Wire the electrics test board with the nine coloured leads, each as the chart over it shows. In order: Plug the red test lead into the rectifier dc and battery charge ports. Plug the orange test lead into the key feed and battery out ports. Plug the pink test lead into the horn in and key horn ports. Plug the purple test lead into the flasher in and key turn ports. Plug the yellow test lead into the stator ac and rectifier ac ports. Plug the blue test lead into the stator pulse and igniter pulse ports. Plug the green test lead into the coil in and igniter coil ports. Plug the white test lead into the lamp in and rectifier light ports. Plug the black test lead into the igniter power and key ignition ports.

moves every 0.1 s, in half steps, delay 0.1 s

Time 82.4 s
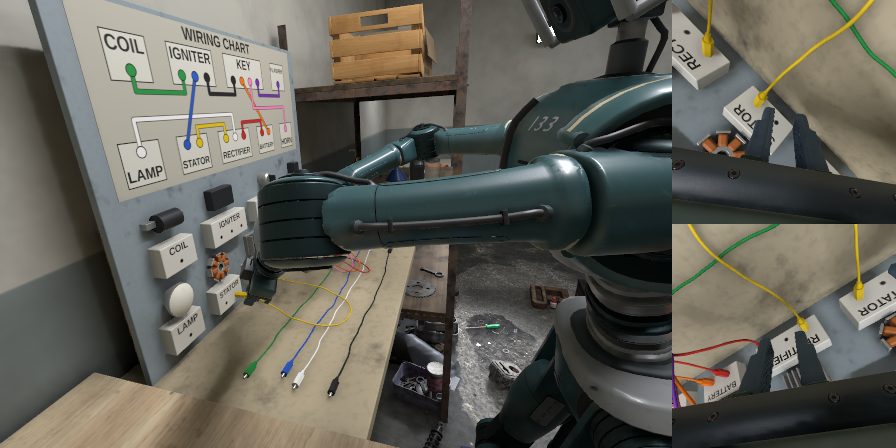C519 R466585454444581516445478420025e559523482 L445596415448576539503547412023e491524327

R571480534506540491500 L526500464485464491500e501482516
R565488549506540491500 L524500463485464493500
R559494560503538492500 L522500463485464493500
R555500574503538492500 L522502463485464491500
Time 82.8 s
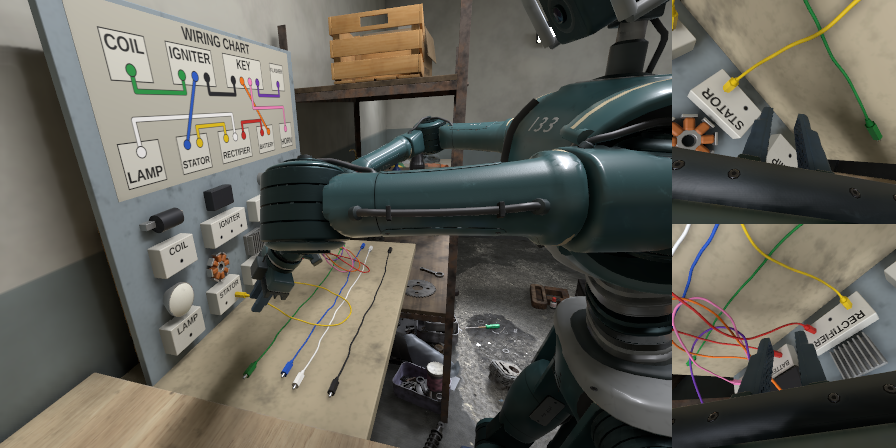C519 R480581462455583533423483438025e564519486 L450595407445582517528537412025e492521330

R553506584503540492500 L523502461485464491500
R548510589503540492500 L523500461485464493500
R547514593503538492500 L523500461487464494500
R546516593503538492500 L522500463487464492500e503494521
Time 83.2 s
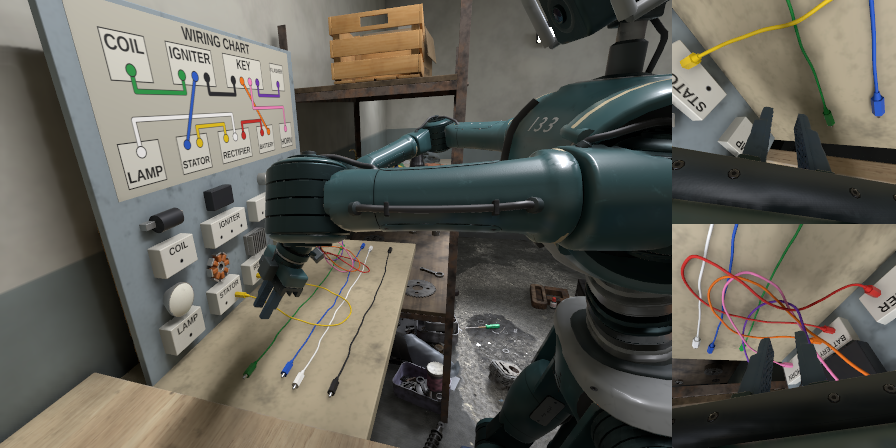C519 R492583483473585546407489466025e572519491 L456595398449585491556525421025e492520334

R546518593505538493500e522500512 L524500463485464491500e505498519
R548520591505538493500 L524498463485464493500e505504521
R548520589503538492500 L526500464485464493500e505506519
R548524589503540492500 L526502466485464491500e506506515
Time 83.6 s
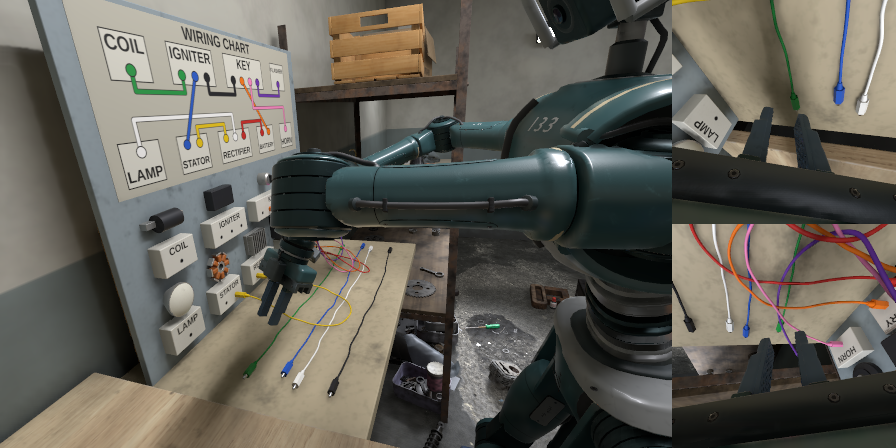C519 R501586500489584553401494489025e576520493 L461595391457586472574516434025e493520337

R546526589505540495500 L526502466485464491500
R548530587505538495500 L526504464487464494500
R547534583503536494500 L526512466487466494500
R538550567503530494500 L521530469487470494500
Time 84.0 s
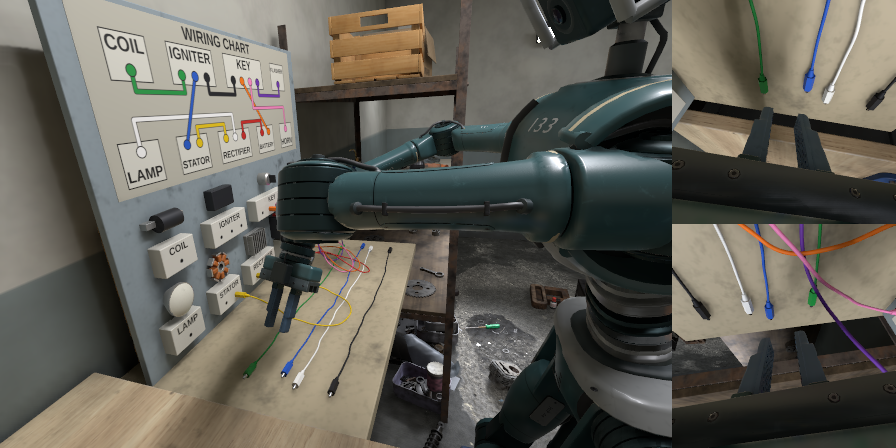C519 R513593521510583555402498521025e578524494 L467596383473584453590505458025e494523341

R523562544503520496500 L518548475489474494500
R511556522502510498500 L510548486494484497500
R505536509 L503534494
R500516500500500500500 L500516498
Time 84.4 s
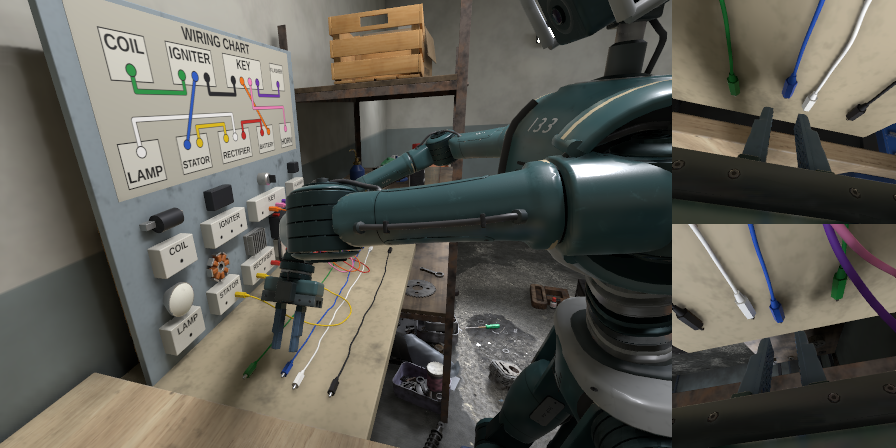C519 R516603527517582555405500531025e576529493 L469604380482582445595500469025e496529343

hold
hold
R500500500
R502502500 L500502500
R502508500 L500508500
